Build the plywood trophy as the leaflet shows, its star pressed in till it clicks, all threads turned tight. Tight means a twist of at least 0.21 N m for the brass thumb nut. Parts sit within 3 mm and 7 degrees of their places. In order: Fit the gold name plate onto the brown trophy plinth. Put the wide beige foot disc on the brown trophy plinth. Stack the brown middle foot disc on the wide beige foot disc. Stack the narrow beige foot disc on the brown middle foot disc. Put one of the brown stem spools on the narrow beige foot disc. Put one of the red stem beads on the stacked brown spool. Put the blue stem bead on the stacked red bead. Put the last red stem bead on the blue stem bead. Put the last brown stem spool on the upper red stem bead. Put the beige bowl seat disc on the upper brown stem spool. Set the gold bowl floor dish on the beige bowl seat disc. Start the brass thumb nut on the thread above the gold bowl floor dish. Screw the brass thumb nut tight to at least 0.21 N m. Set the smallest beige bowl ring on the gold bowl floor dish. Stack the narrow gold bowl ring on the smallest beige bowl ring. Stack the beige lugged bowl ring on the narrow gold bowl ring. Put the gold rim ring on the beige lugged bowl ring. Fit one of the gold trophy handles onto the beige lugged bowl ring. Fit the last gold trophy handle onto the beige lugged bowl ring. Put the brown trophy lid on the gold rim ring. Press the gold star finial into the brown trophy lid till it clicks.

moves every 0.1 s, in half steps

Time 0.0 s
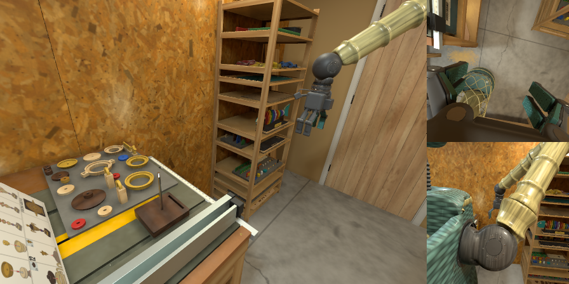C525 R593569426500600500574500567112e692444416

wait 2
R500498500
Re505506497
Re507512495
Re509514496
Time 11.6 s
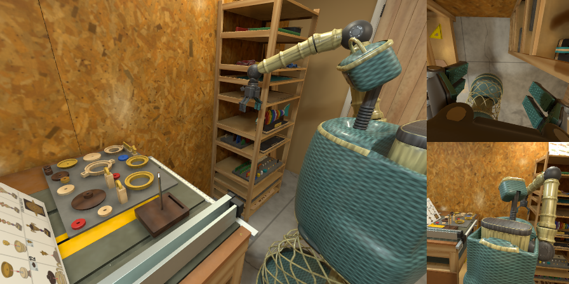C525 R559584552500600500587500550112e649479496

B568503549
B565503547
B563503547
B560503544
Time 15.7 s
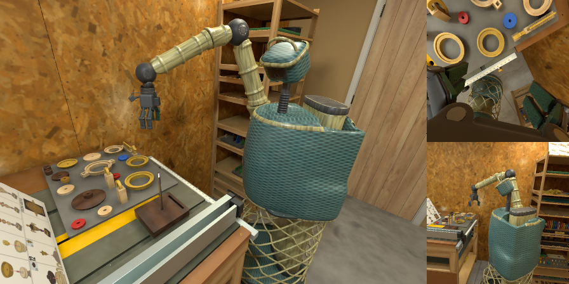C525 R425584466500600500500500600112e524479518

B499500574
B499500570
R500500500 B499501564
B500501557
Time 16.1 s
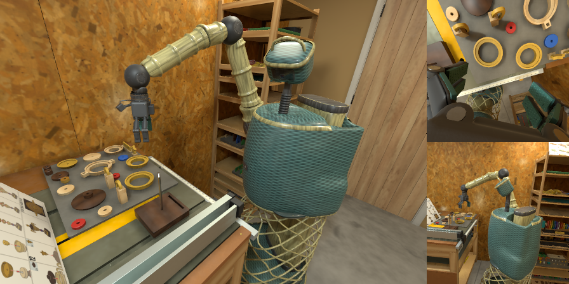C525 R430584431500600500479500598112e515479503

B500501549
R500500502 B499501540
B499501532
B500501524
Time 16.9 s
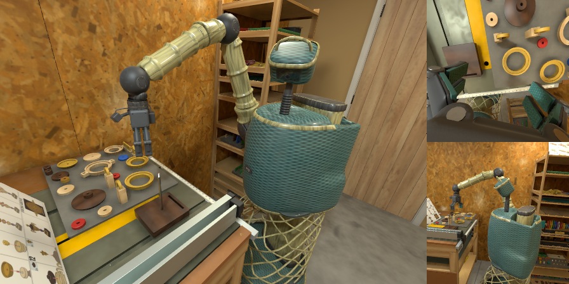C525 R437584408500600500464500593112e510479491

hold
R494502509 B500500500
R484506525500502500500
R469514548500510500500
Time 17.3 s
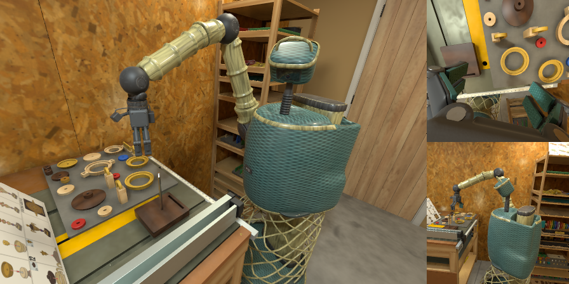C525 R436584409500600500464500593112e509479492

R457520566500518500460
R450522579500526500460
R446522588500532500460
R443524590500536500460
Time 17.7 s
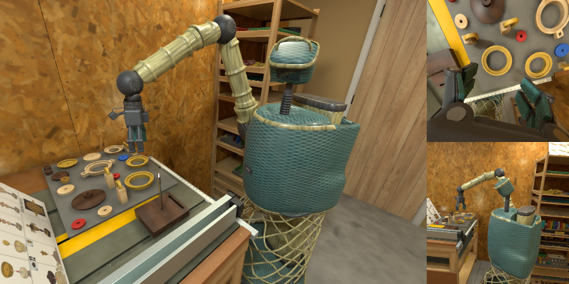C525 R424590427501600500483500598073e507480498

R443524590502538500460e485504519
R443524590502538500462
R444524588502536502500
R441526589502536502500
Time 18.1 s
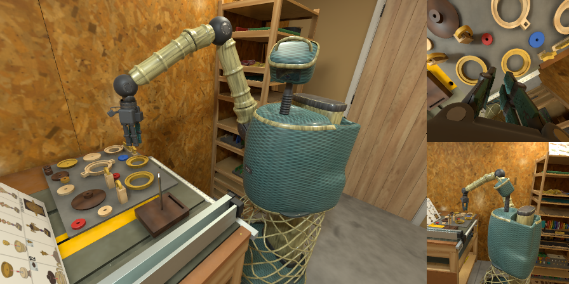C525 R412595447500600500511500599020e503481502

R442526587502536500500
R441526589502538500500
R443526590502538500500
R446526588500536500500e467516517
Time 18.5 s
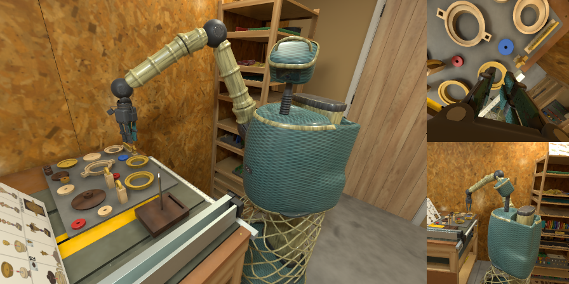C525 R399601466501600500538499592020e497483504

R444528588500536502500e463518518
R444530588502538502500e462520512
R445530584502536500500
R448532579502530500500
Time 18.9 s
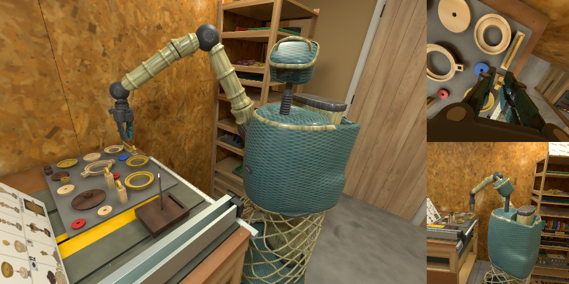C525 R387607486501600500562499578020e488488509

R456534570502522500500
R471530547
R485520523502504502500
R494510507
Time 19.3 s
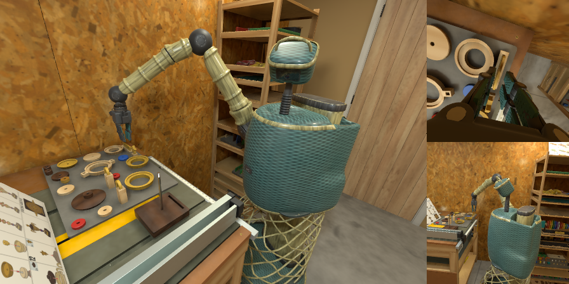C525 R380614497501600500570499571020e481492511

hold
hold
hold
R502510500498500500500
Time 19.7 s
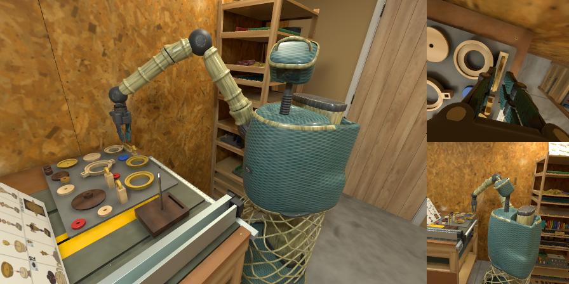C525 R380614497500600501570499571020e481492511

R502522500
R502532500
R502534500
R502526498
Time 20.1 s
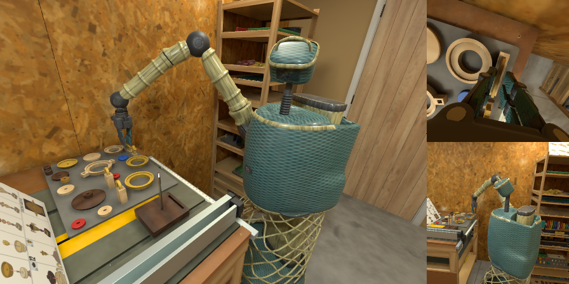C525 R380621497501600500570500571020e478494511

R500518500
R500508500
hold
R502498498500500500480
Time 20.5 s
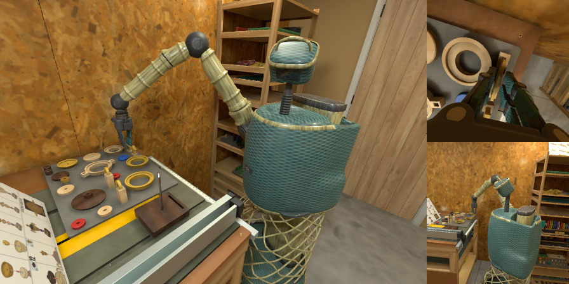C525 R380623497501600500570500571020e477495511

hold
hold
R500500500
hold
hold
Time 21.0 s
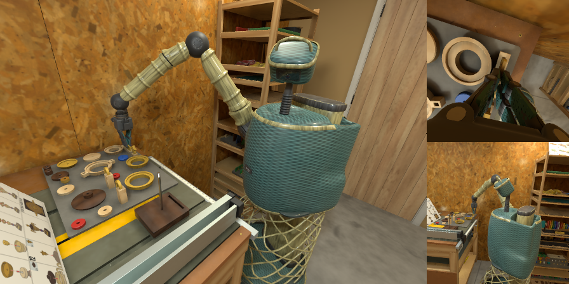C525 R380623497501600500570500571005e477495511

R500488500
R500474500
R502452498
R505434495e529478508
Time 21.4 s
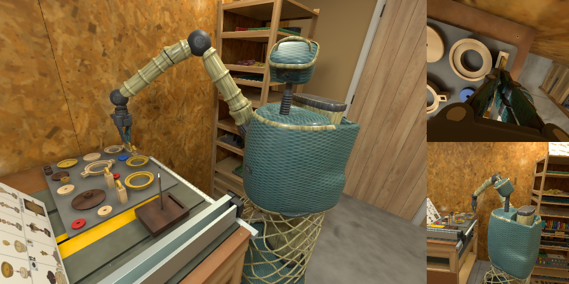C525 R380618497501600500570500571005e480493511

R512418484
R523418470
R540442447
R556474431
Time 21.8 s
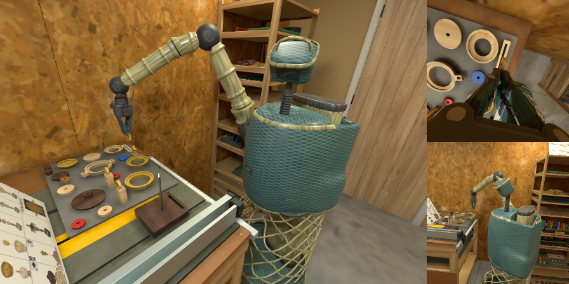C525 R387601489500600500570500571005e490487509

R562496422
R565504420
R565506418e541484464
R565504418
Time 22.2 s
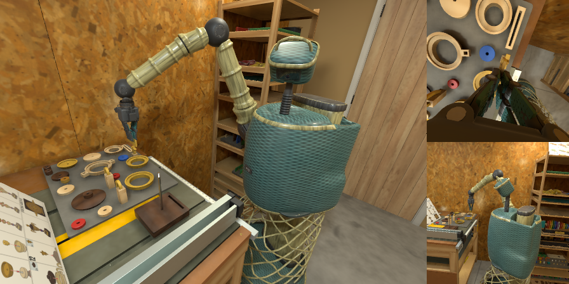C525 R401602471500600500570500571005e500482499

R565504418
R565506418
R565506418
R567506419
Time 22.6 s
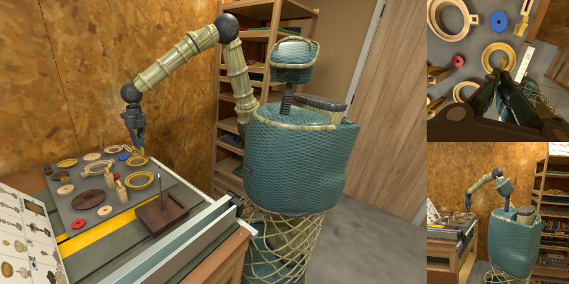C525 R415603453500600500570500571005e509480489

R565504418
R565504418
R565506418e538498465
R565506418e538498465
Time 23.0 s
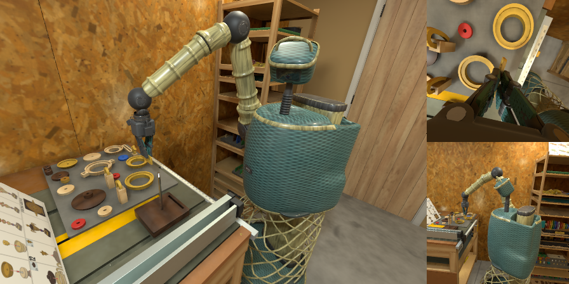C525 R428605437500600500570500571005e519479479

R565504418e536500467
R565506418e516498491
R565506418e497496514
R565504420e490496516
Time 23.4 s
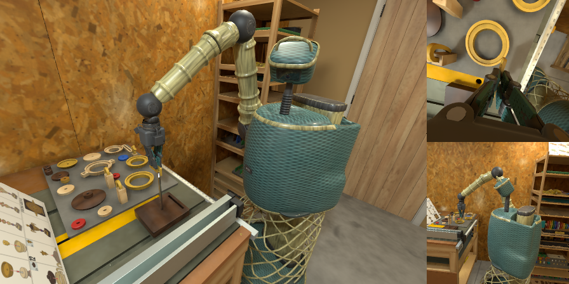C525 R444606417500600501570500571005e524479475

R565504418e482500518
R566504416e482504508
R563506420e482506500
R563508420e479508493
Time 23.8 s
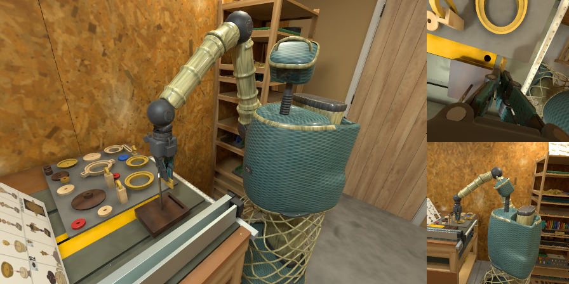C525 R458607399500600501570500571005e521480475

R559514427e469510493
R548520439e462512494
R529524463e469512491
R512524484e484510490
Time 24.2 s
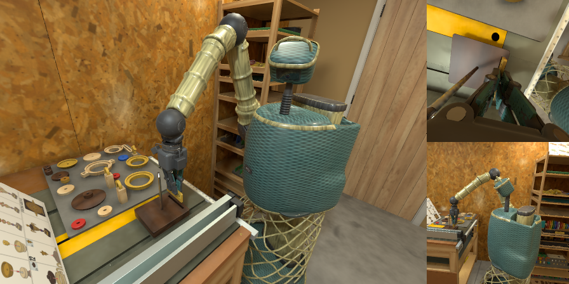C525 R467612388500600500570500571005e516482473

R505514495e493504494
Re498500500
hold
hold
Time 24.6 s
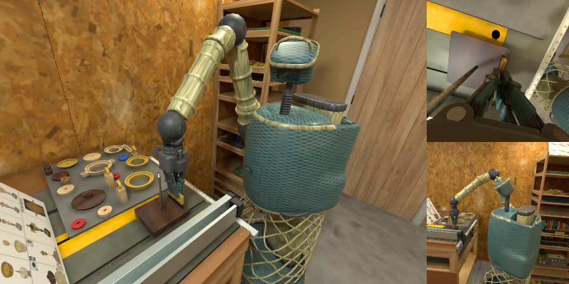C525 R467613388500600500570500571005e515483472

R498508502
R500516502500500498500
R500518502
R500518500
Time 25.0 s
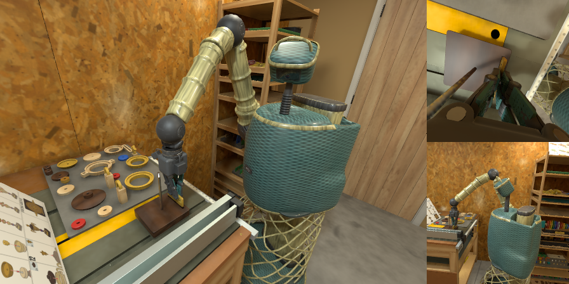C525 R467616388501600500570499571005e513483471

R500518500
R500516500
R500514500
R500518500
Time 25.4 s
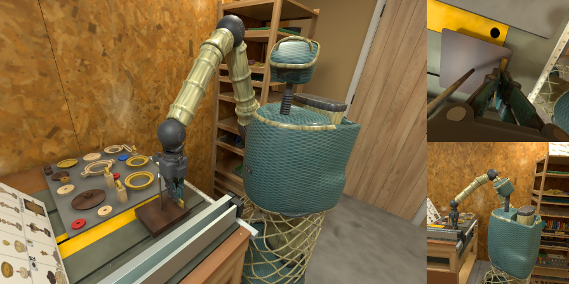C525 R467620388501600500570499571005e512484469

hold
R500500500502500500514
hold
hold
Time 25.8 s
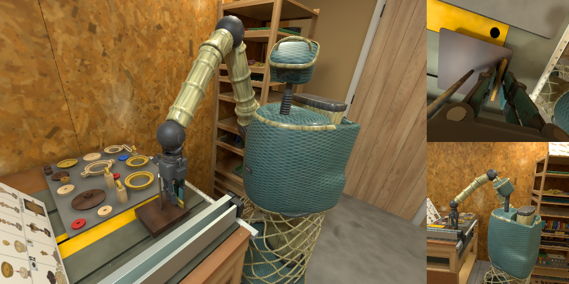C525 R467620388501600501570499571020e512485468

hold
hold
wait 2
R500488500
R498474502
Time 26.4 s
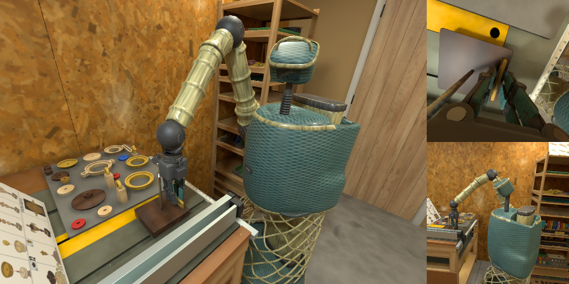C525 R467620388501600501570499571020e512485469

R483464513
R461464528e483492541
R435470545
R418476556500500500540
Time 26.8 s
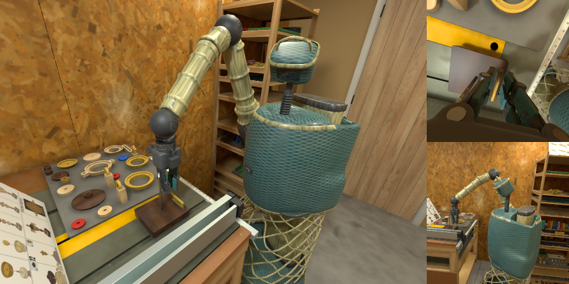C525 R459612394501600501570499571020e510483476

R413480559502502502540
R409482562505506505540
R408486564508512508540e485504511
R409490562512518511531e495504495
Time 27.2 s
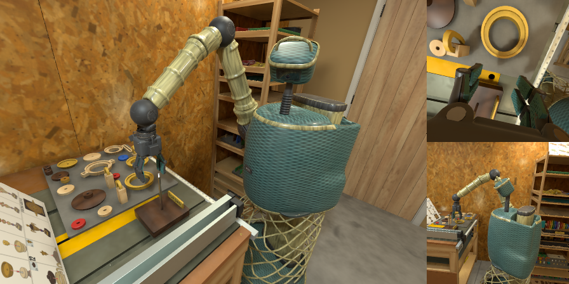C525 R439608407499600503573499568081e504483483

R408490564515520514500e501506478
R409490562517520514500e501508469
R409492562518520512500
R408494564518522512500
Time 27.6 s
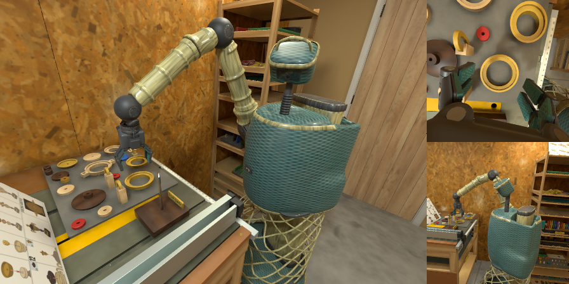C525 R419606421492599515583498556094e502485478

R406492563518522512500
R409492562518520512500e477524466
R408494564518520512500e468528468
R408496566518522510500e463532463
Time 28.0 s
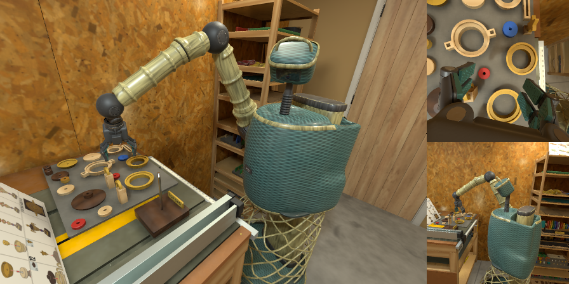C525 R399605435488595529591499542094e497490472

R409498562519522508500e457538462
R409500560521520509500e452544465
R408500564521520509500
R408502564519520506500
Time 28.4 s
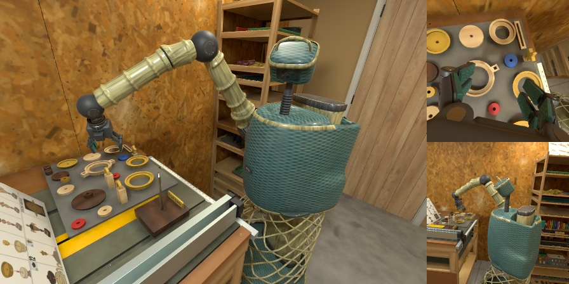C525 R379604449490589543596498527094e486500466

R409506562519520506500
R409510562521520507500e431568479
R411516560521520505500e425576486
R413524561520518504500e423582489
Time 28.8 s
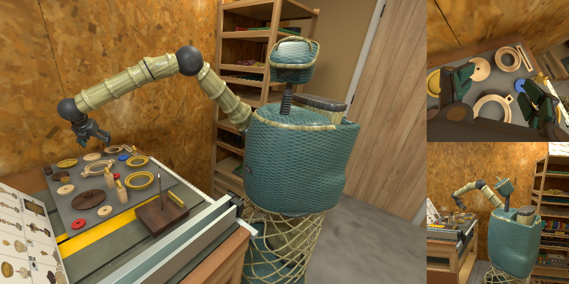C525 R360606463495582557599498511094e470514462

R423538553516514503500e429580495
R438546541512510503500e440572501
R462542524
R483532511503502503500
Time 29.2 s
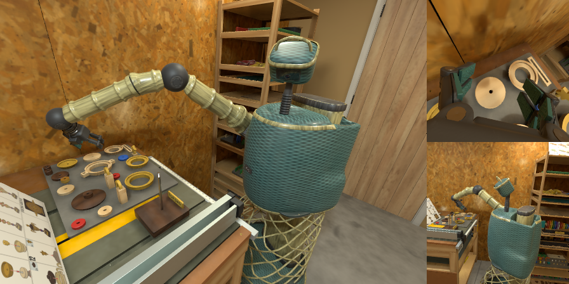C525 R346615473500577564600498503094e457529462

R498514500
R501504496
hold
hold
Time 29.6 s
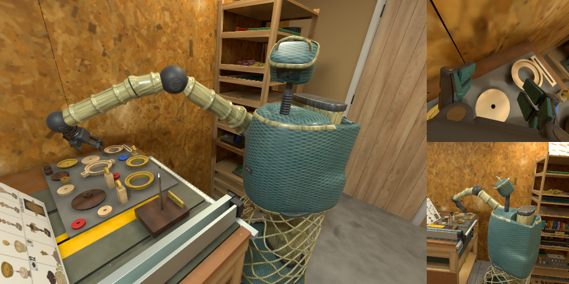C525 R346617473499577564600500502094e456531462

R501498496500494500500
R502496492500488500500
R502496490500482500500
R502496490500474500500
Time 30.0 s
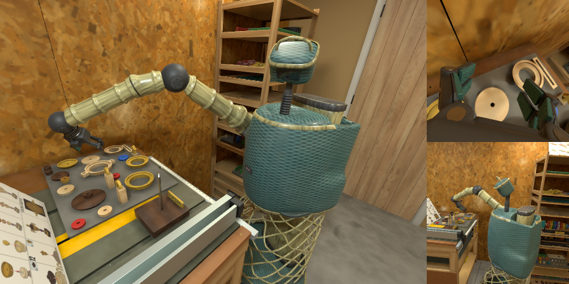C525 R346617472494577564599499510094e459528461

R500494490500468500500
R500494490500464500500
R500494490500462500500
R501496488500462500500e528460514
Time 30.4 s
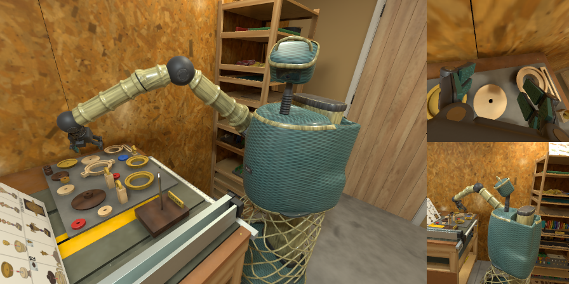C525 R346616470477576560593499536094e465520461

R501496488500462500500
R500496490498462500500
R501500488498464500500
R501500488500464502500
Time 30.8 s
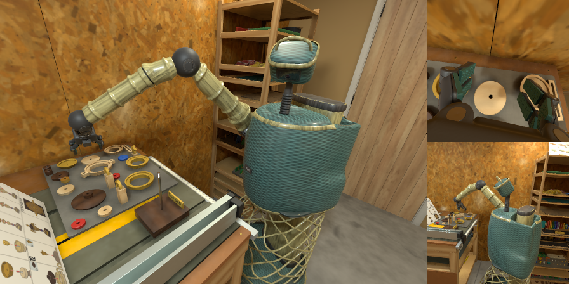C525 R346616467463577552581499558094e470513465

R500502490500462502500
R500504490500462500500
R502506492500462500500e508476537
R499510494498464500500e505478540
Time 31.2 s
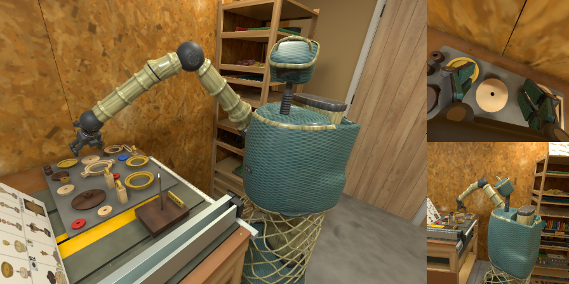C525 R346617465448576538559499581094e473507470

R501510496498466500500e505482534
R501508496500470500500e503486531
R500508498500478500500e499492522
R500508500500486500500e499496514
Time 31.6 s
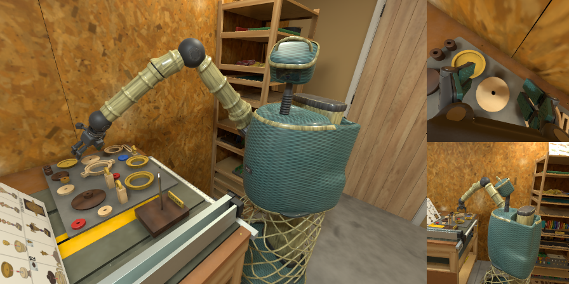C525 R346619464442577527541499591094e474504476

Re498498508
hold
hold
hold
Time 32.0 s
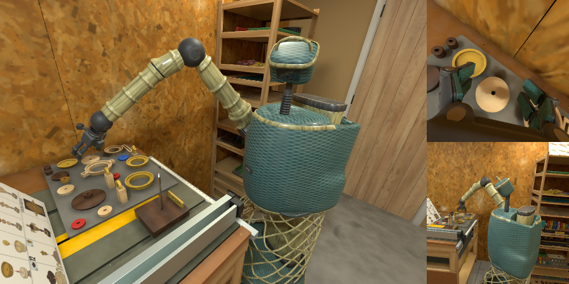C525 R346619464441577524537499593094e474504477

R500508500
R500518500
R500528498
R502530498
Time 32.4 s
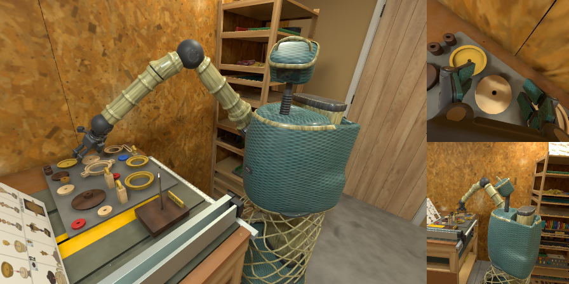C525 R346624464441577524537499593094e473506475

R502524500
R500514500
R500506500
hold
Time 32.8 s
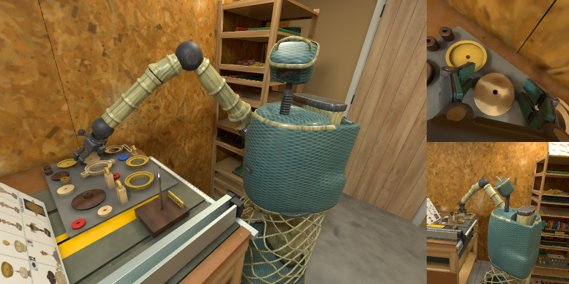C525 R346627464441577524537499593094e472507472

hold
R502500500500500500460
R500500500500500500460
R500498500500500500460
R500498498500500500460
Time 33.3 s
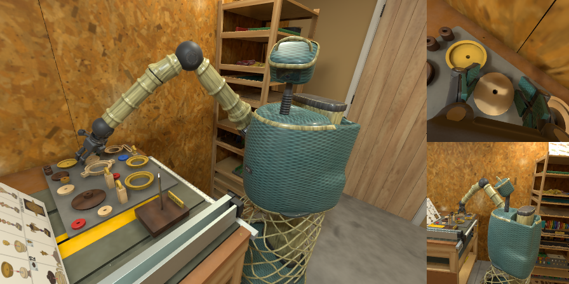C525 R346627464441577524537499593078e472507472

R500500498500500500490
R500500500500500500490
R502500500500500500490
R502498500
hold
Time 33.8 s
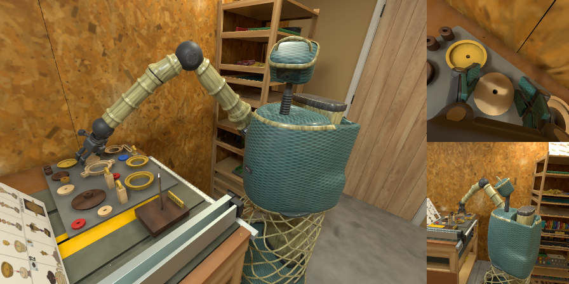C525 R346627464441577524537499593078e472507472

hold
hold
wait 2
R500488500
R503474497
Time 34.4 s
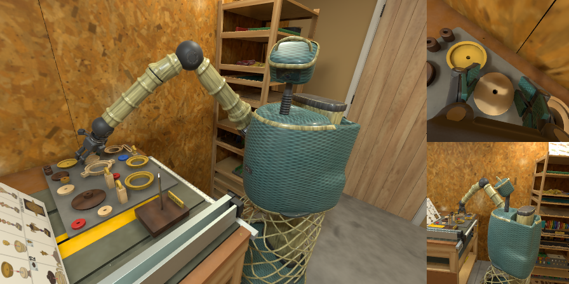C525 R346625464441577524537499593078e472507473

R520454484500498500500
R538442469500494500500
R557440455500490500500e555454512
R569446448500486500500
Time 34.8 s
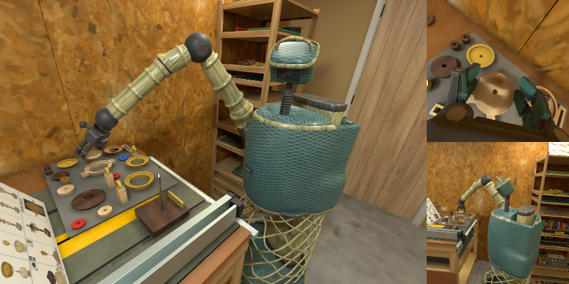C525 R355614457439577521532500595078e481499474

R574454443500484500500
R575458439500482498500
R578460435500482498500e559460513
R577464437498482498500
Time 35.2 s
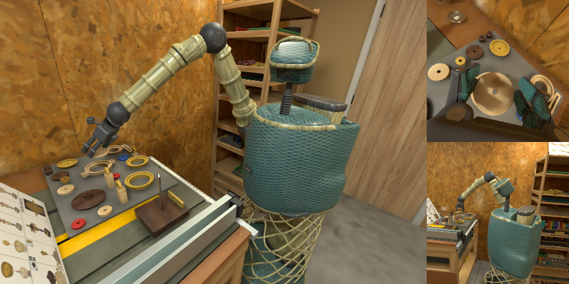C525 R371604443437577513519499598078e496490474

R577466437498482500500
R580468436500482500500
R580470436500482498500e554472516
R579470438498480498500e548474525
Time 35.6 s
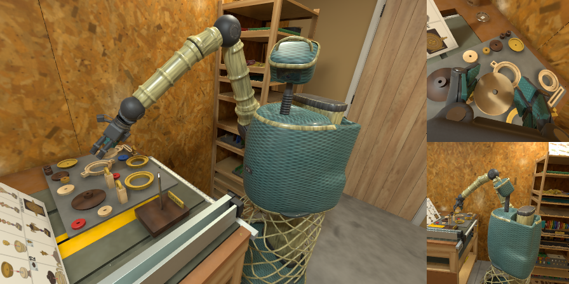C525 R387598431436576505507499600078e510483475

R577470437498480498500e548476523
R580472436500482500500e545480520
R580472434500482500500e543482520
R580474436498482498500
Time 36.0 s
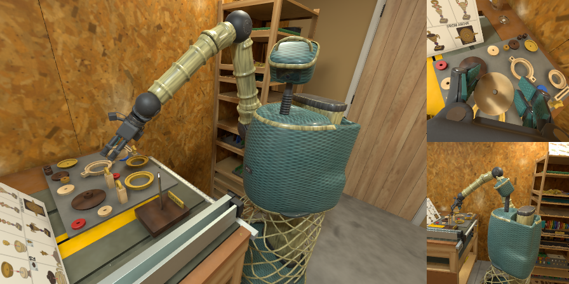C525 R406591416436576495492500600078e521479478

R579474438498480498500
R580474436500480500500
R580472434500482500500e531488519
R580474434498482498500
